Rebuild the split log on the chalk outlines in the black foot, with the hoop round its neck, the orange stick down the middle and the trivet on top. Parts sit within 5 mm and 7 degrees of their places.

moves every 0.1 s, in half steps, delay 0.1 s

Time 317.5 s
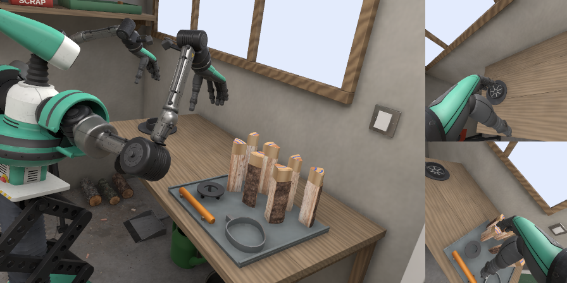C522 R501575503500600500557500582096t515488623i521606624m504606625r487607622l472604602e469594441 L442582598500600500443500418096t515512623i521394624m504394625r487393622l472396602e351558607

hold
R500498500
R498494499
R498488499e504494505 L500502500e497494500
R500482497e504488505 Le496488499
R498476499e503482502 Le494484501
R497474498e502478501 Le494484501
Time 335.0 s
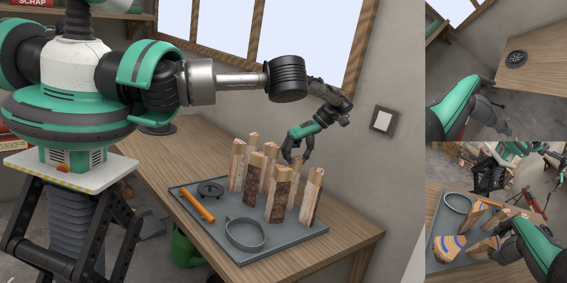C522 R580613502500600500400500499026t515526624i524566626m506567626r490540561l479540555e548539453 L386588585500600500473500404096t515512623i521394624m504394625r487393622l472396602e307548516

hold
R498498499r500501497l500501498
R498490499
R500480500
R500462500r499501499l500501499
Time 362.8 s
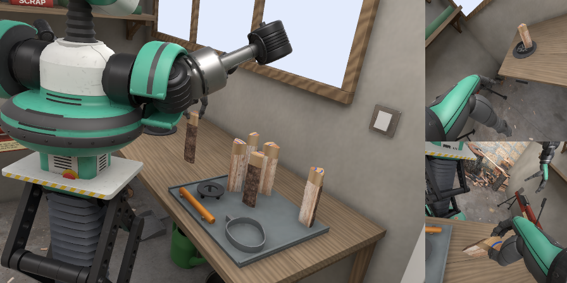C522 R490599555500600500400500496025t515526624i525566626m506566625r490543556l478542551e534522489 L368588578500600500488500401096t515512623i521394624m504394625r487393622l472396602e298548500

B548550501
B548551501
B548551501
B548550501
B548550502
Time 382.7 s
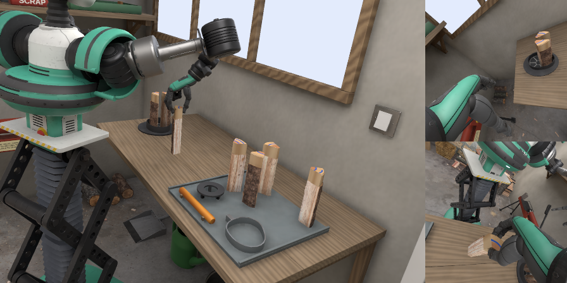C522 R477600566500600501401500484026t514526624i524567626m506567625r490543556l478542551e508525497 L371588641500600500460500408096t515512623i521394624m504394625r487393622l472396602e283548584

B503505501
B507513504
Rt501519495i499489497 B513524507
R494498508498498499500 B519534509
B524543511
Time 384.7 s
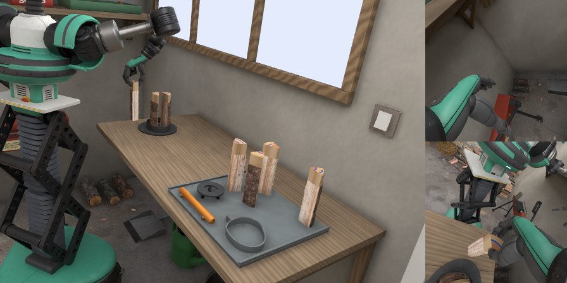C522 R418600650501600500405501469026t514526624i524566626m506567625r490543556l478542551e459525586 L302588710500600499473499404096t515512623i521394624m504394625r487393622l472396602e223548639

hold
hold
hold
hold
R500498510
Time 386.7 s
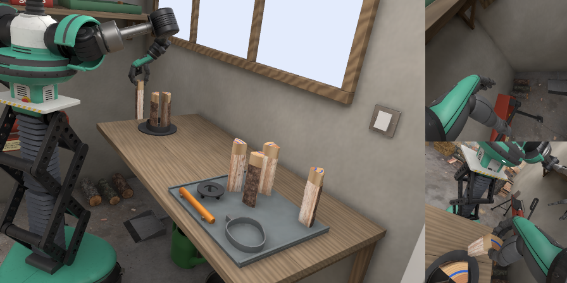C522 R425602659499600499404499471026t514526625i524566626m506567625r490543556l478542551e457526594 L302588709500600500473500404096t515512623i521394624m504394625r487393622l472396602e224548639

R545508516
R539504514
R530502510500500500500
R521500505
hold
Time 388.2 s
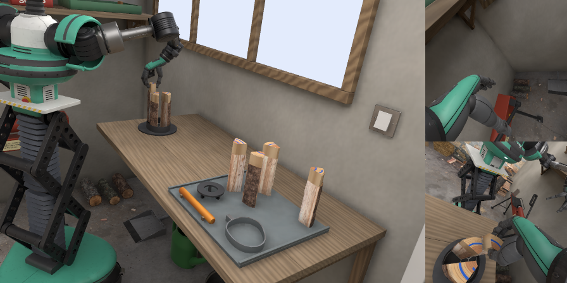C522 R438604663498600499404498472026t515525625i524566626m507567625r490543556l478542551e457530597 L303588709500600500473500404096t515512623i521394624m504394625r487393622l472396602e224548639

R506504502
R503508502
R500512500
R500512500
R501512498500498500500
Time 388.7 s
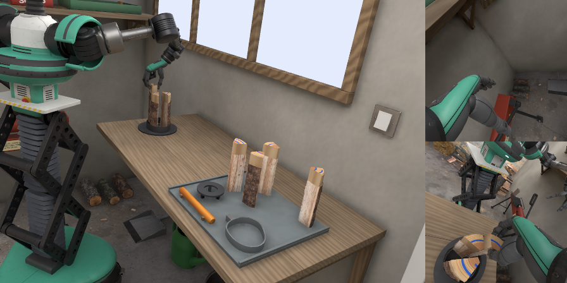C522 R439606664498600499404498472026t515525625i524566626m507567625r490543556l478542551e457531598 L303588709500600500473500404096t515512623i521394624m504394625r487393622l472396602e224548639

R501510498
R500510500
R500510500
R500510500
R500510500e496498505
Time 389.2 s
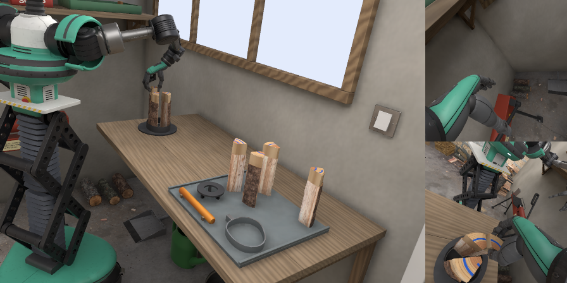C522 R439609664498600499404498471026t515525625i524566626m507567625r490543556l478542551e457532599 L303588709500600500473500404096t515512623i521394624m504394625r487393622l472396602e224548639

R500510500e497500508
R500510500e496498505
R498510499e498500506
R498512499e496498505
R500510500e496498505
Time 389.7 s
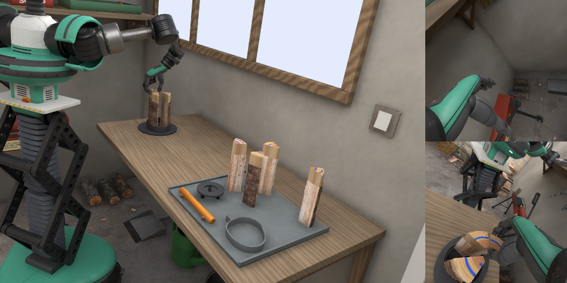C522 R439612664498600499404498471026t515525625i524566626m507567625r490543556l478542551e456532601 L303588709500600500473500404096t515512623i521394624m504394625r487393622l472396602e224548639

R500512500e496500509
R500510500e496498509
R500510500
R501498498
hold
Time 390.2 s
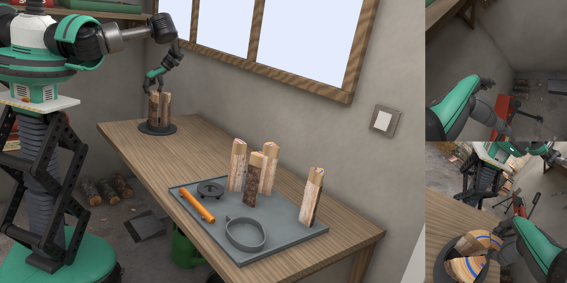C522 R439614663499600499404498471026t515525625i524566626m507567625r490543556l478542551e455531602 L302588709500600500473500404096t515512623i521394624m504394625r487393622l472396602e224548639

hold
hold
hold
hold
Rt501511497i499494498m500495498
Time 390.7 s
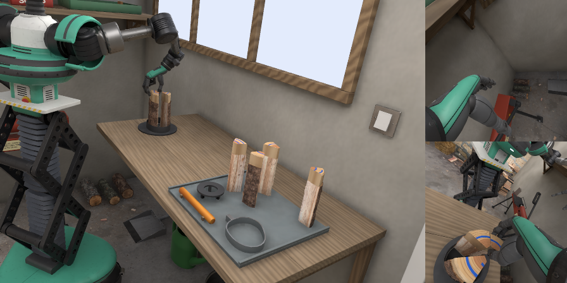C522 R439614664498600499404498471026t515525625i524566626m507567625r490543556l478542551e455531601 L302588709500600500473500404096t515512623i521394624m504394625r487393622l472396602e224548639

Rt500501500i500499500m500499500
Rt500499500i500501500m500501500
Rt500499500i500502500m500502500
R501500498t500499500i500502500m500502500
Rt500498500i500503500m500503500
Rt500494500i500507500m500506500r500499502l500499502
Rt500496500i499506500m500506500r500498506l500499503
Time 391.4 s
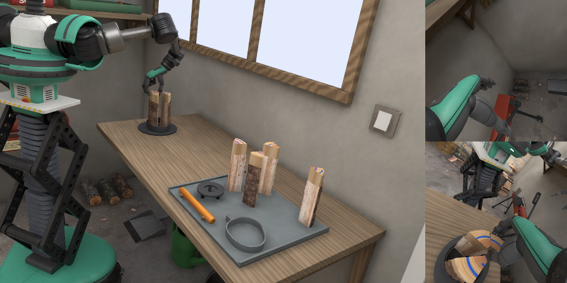C522 R439614663498600499404498471036t515521625i525571626m507572625r490543556l478541552e455531601 L303588709500600500473500404096t515512623i521394624m504394625r487393622l472396602e224548639

Rr500499505
Rm500501500r500499503l501499505
Rr500500502l501499504
Rr500500502l501499504
R500494500r500500502
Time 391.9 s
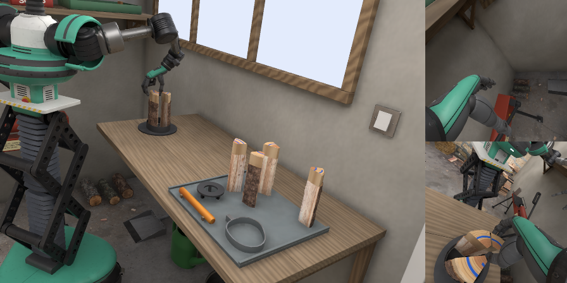C522 R439614663498600499404498471042t515518625i524575626m507575625r490541562l479540558e455531601 L303588709500600500473500404096t515512623i521394624m504394625r487393622l472396602e224548639

R500480500r500500502
R500462500r500500502l500500501
R500442500
R498438499r500499501
R498446499r500499501
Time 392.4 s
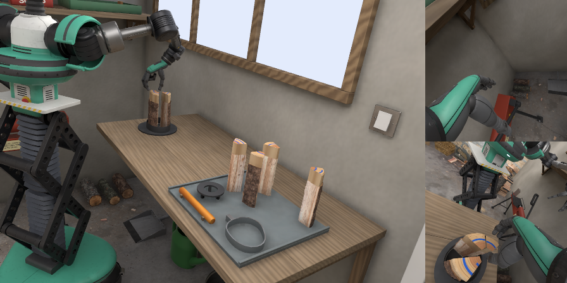C522 R439604664498600499404498471042t515518625i524575626m507575625r490541565l479539560e455527599 L303588709500600500473500404096t515512623i521394624m504394625r487393622l472396602e224548639

R500466500
R500484500
hold
hold
hold
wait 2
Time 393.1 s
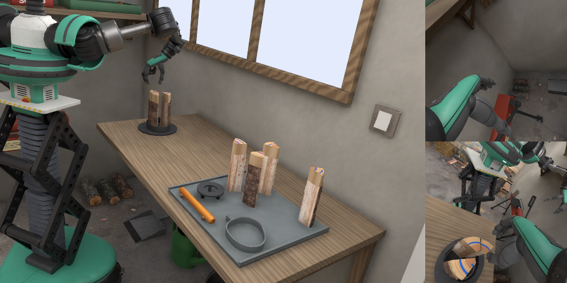C522 R439599663498600499404498471042t515518625i524575626m507575625r490540566l479539560e455526598 L303588709500600500473500404096t515512623i521394624m504394625r487393622l472396602e224548639

Lr500501500
Li501500500m501500500r500518501l500505503
Li502500500r501548490l503533506
Li502500500m502500500r502563461l507560489
Lr502544449l507557460
Lr501518461l502530455
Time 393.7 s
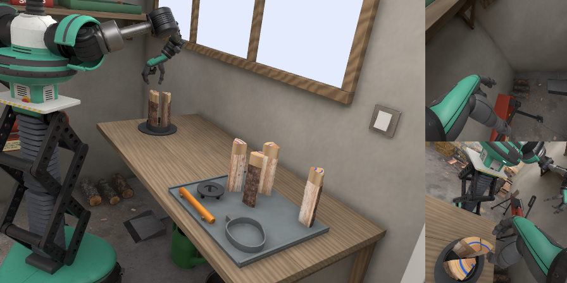C522 R439599664498600499404498471042t515518625i524575626m507575625r490540566l479539560e455526598 L303588709500600500473500404096t515512623i523394624m506394625r489460579l478461580e224548639

Lr501502481l501505469
Ll501499489
Lr500499496l501500496
Lr500500498 B498496496
B493488488
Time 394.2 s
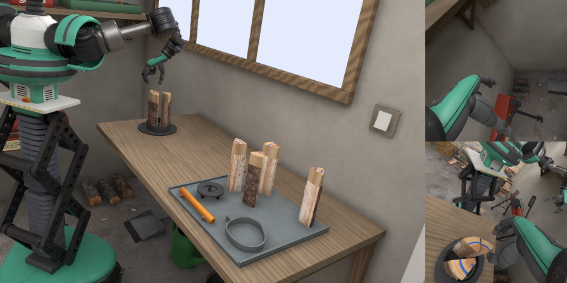C522 R440599663499600499404498472042t515518625i524575626m507575625r490540566l479539560e455526597 L303588709500600499473500404096t515512623i523394624m506394625r490460567l479461560e224548639

Lr500500499 B488478478
B483470470
R511500488 B479464463
B476460459
B476459457
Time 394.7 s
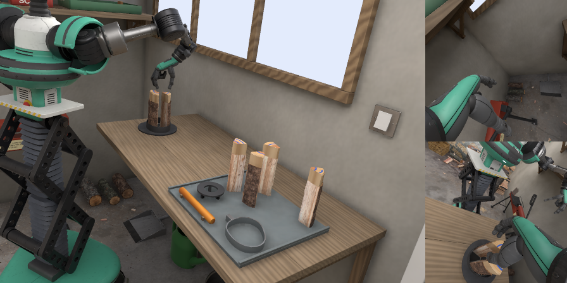C522 R458600638498600499402498482042t515518625i524575626m507575625r490540566l479539560e467526571 L328588698500600500463500407096t515512623i523394624m506394625r490460566l479461560e241548637

B477460459
B479464462
B482470468
B487477476
B492486485
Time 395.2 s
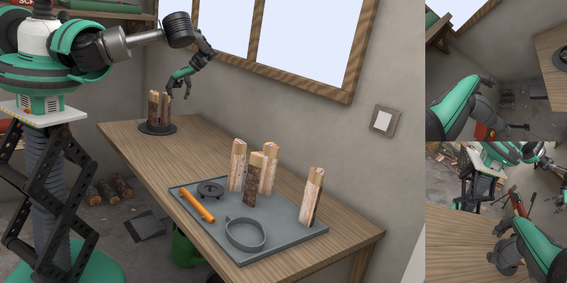C522 R477599605498600500400498494042t515518625i524575626m507575625r490540566l479539560e476526540 L355587681500600500451500413096t515512623i523394624m506394625r490460566l479461560e260548633

B497493493
B498492492
B496483485
B492471474
B490462466
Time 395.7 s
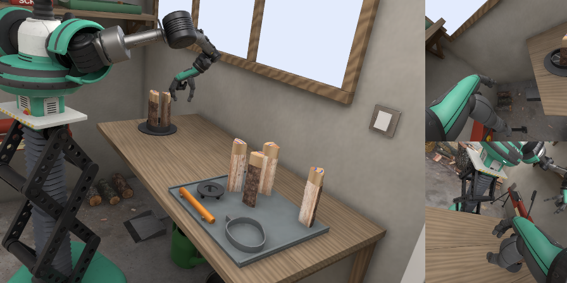C522 R481599597499600499400499499042t515518625i524575626m507575625r490540566l479539560e480526528 L363589679501600499447499415096t515512623i523394624m506394625r490460566l479461560e269548632

B488456459
B487453457
B488453455
B489457460
B490463465
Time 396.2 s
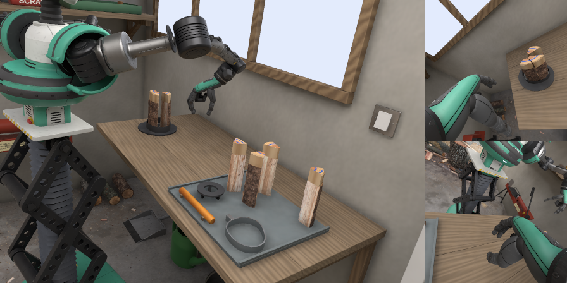C522 R503600558498600500401498514042t515518625i524575626m507575625r490540566l479539560e490526492 L398587656500600500436500424096t515512623i523394624m506394625r490460566l479461560e296548626

B492471473
B494480482
B497491491
B499492492
B501483484
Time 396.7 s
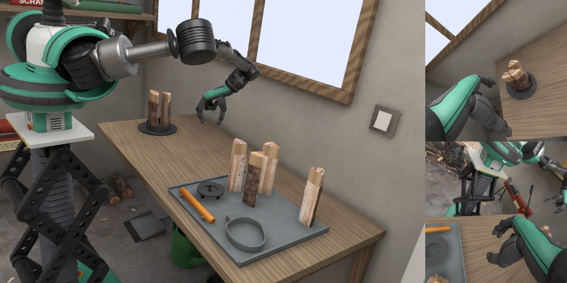C522 R509599541498600500402498520042t515518625i524575626m507575625r490540566l479539560e492526477 L410587646500600500431500428096t515512623i523394624m506394625r490460566l479461560e307548622

B501469472
B501457461
B500449454
B500445450
B500447451
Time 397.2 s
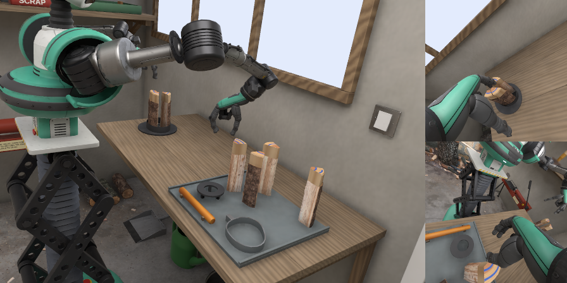C522 R525600508498600500405498533042t515518625i524575626m507575625r490540566l479539560e499526446 L441587625500600500422499438096t515512623i523394624m506394625r490460566l479461560e335548615

B500452455
B500461464
B500473474
B500486486
hold
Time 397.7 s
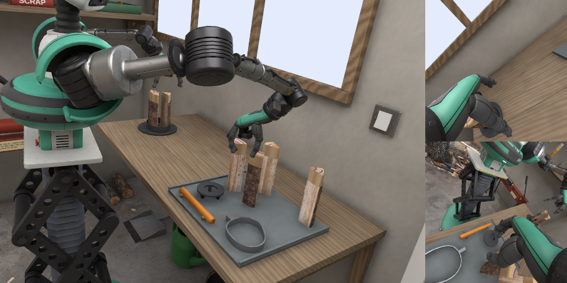C522 R534600478498600501410498543042t515518625i524575626m507575625r490540566l479539560e501526420 L464587603499600500415500447096t515512623i523394624m506394625r490460566l479461560e358548606

hold
hold
hold
hold
hold
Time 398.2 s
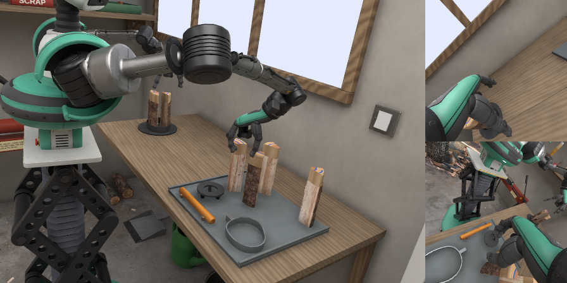C522 R533599479498600500410498543042t515518625i524575626m507575625r490540566l479539560e501526420 L463588605500600500415500447096t515512623i523394624m506394625r490460566l479461560e358548607

hold
hold
hold
R498496499500512500500 L509502492t500499500m500501500
R502494491500526500500 L523502475500498500500t500497501i501502501m500503500
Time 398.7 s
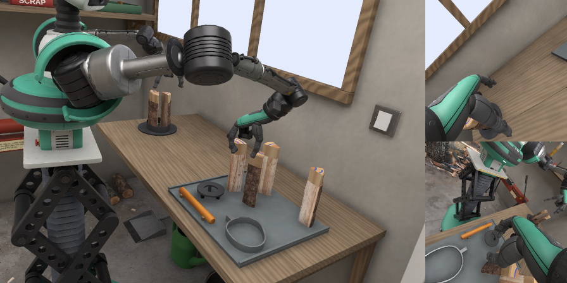C522 R533599479498600500412498548042t515518625i524575626m507575625r490540566l479539560e501526419 L464588604500600500415500447096t515512623i523394624m506394625r490460566l479461560e359548607

R503492482501548498500 L544506450t500495501i500505501l500500499
R502488477501568498500 L560508432500496500500t500496501i500504501
R500484473501582498500 L571510421500496500500t500496501m500501500
R500482473501588498500 L573510417500496500500t500498500i500502500m500503500
R500484473500590497500 L575512416500496500500t500497501m500502500e618468505
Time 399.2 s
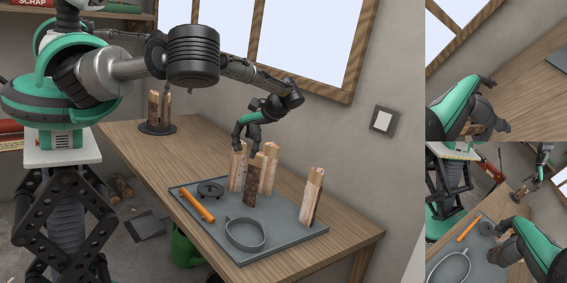C522 R534596474499600501451499587042t515518625i524575626m507575625r490540566l479539560e491525400 L478590588499600500417499444093t515506625i523399625m506397625r490460566l479461559e379543611

R501484471500590497500e435522410 L575512416501496498500t500490502i500505501m500505501r500500498l500499499
R501482471501590498500 L576510417501494498500t500498500i500503500m500504500r500499500l500500501
R501482471501592498500 L575512416t500495500m500503500r500500499l501500500
R502482474500590500500 L573512417500496500500t500486501i500507501m500508500r500500498l501500498
R502482474500586500500e450526456 L571510423500496500500t500501499i500502500m500503500r500500501l500500501
